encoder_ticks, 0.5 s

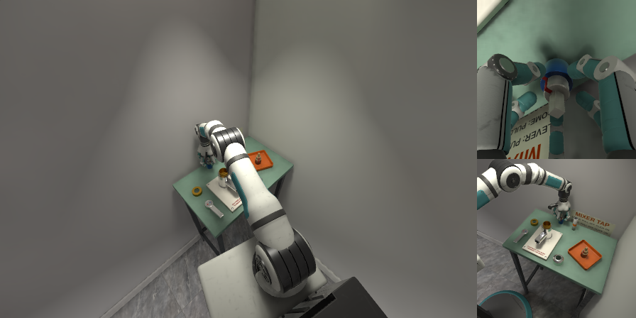R joints 0 68 55 0 57 -18, 765 -5 64, 0 0 -100, 96 29 0, 50, tips 0 -33 146, 32 -10 146, 19 27 146, -19 27 146, -32 -10 146. Torso joints 982. Base. Head -26 47. Camera 16 152 887, 61 -30 -74, -44 -90 0
2054,2822,2673,2049,2697,1847,50,0,-33,146,32,-10,146,19,27,146,-19,27,146,-32,-10,146,982,0,0,2048,1749,2586

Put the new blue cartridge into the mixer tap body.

2054,2822,2674,2048,2697,1853,40,0,-27,146,26,-9,146,15,21,147,-17,23,146,-27,-9,146,982,0,0,2048,1750,2586
